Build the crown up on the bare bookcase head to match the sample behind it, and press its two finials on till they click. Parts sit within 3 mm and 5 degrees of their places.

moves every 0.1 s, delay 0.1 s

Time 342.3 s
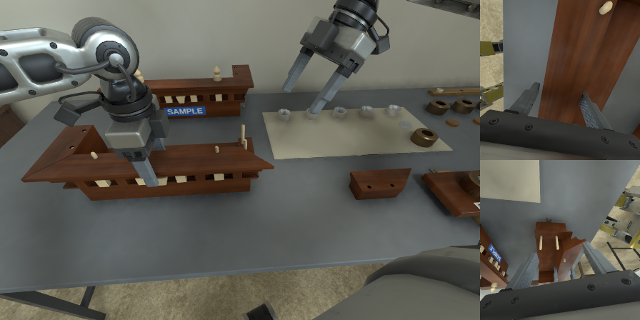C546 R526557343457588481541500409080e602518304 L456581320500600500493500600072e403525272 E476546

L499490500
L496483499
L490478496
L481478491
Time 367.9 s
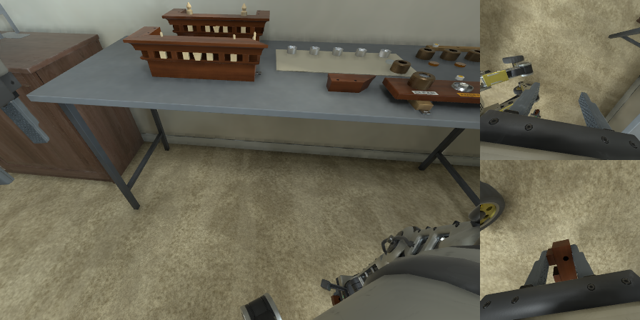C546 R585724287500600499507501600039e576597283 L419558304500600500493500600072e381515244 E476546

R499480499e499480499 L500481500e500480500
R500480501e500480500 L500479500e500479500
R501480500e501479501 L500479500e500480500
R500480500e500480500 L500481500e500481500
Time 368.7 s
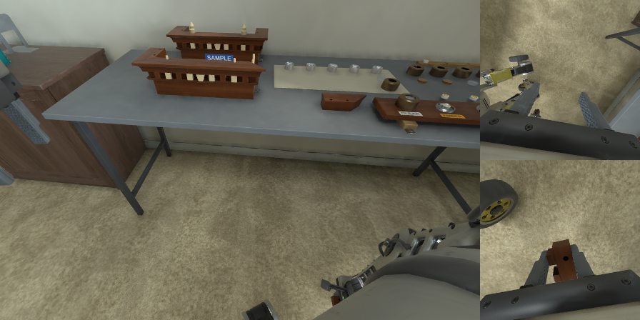C546 R585726287500600499507501600039e573599281 L419559304500600500493500600072e381516244 E476546

L499498500
hold
L500499500
hold
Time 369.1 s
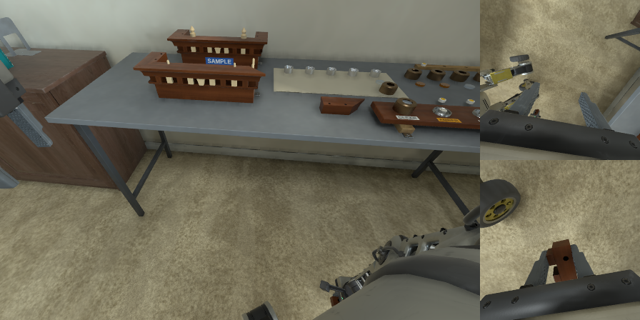C546 R585726286500600499507501600039e572601280 L419560304500600500493500600072e381517244 E476546

hold
R497496504
R492492509
R486487517500501500500
R479482523500502500500
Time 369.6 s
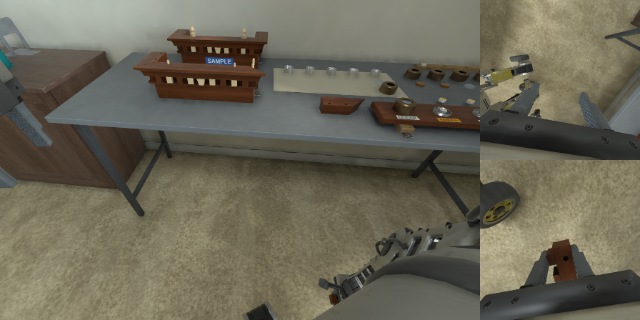C546 R582724289500600499507501600039e576596287 L419560304500600500493500600072e381517244 E476546

R473476529500502500500
R470473532e505475533
R469473533500502500500e501476530
R469473533e498477527
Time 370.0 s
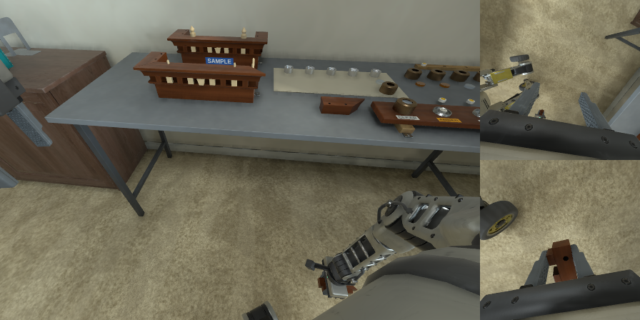C546 R570714302500600500510500600039e578586301 L419560304500600500493500600072e381517244 E476546

R469472533500502500500e498478524
R471471531500502500500e501479519
R472467528500502501500e507478514
R475462524
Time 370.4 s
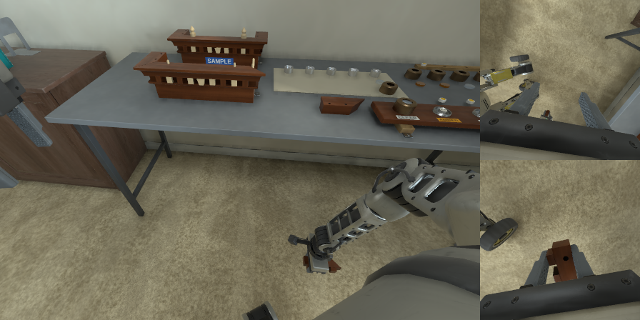C546 R557701316500600500513500599039e579576310 L419560304500600500493500600072e381517244 E476546

R478457519500502500500
R480454515
R481452513500502500500
R482452512
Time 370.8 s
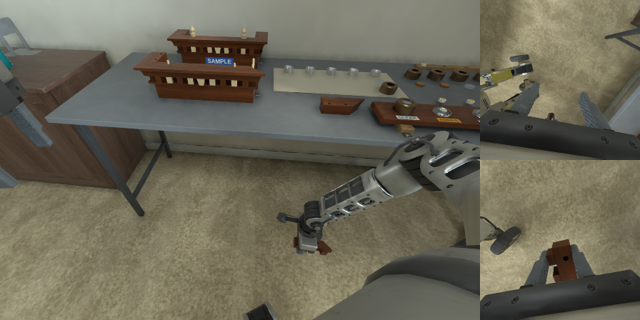C546 R547681324500600500515500599039e585564314 L419560304500600500493500600072e381517244 E476546

R482451512500502500500e510474505
R482451512e508474505
R483451511500502500500e507477503
R483451511e506479502
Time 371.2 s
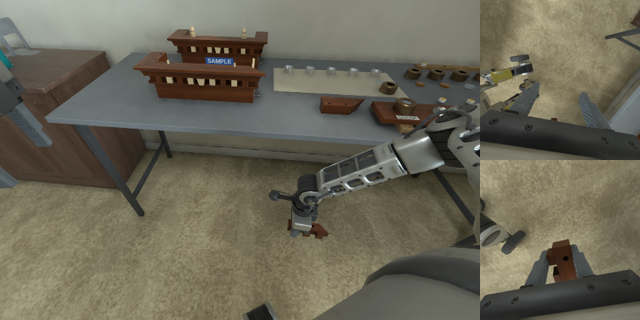C546 R540659330500600500517500598039e589552315 L419560304500600500493500600072e381517244 E476546

R482452512499501500500
R482452512499502500500
R483451511
R483450511500501500500
